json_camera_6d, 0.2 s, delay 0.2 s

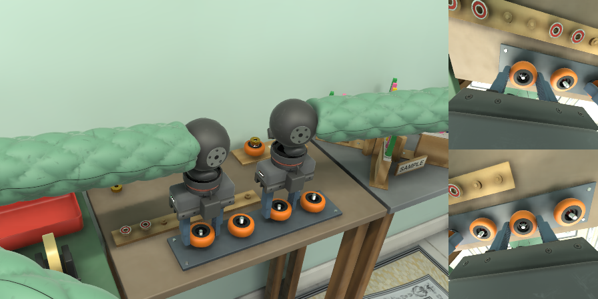R 115 121 929, -6 82 58, 89 -22 40, 53. L -45 161 857, -5 82 57, 89 -22 40, 52. Camera 667, 6 -82 -57
{"right": {"position": [0.115, 0.121, 0.929], "rotation": [-0.454, -0.534, 0.713, 0.889, -0.222, 0.401], "gripper": 0.053}, "left": {"position": [-0.045, 0.161, 0.857], "rotation": [-0.449, -0.533, 0.717, 0.892, -0.220, 0.396], "gripper": 0.052}}

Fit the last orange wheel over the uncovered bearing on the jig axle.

{"right": {"position": [0.114, 0.130, 0.936], "rotation": [-0.454, -0.535, 0.713, 0.889, -0.221, 0.401], "gripper": 0.038}, "left": {"position": [-0.046, 0.171, 0.864], "rotation": [-0.449, -0.533, 0.717, 0.892, -0.220, 0.396], "gripper": 0.038}}
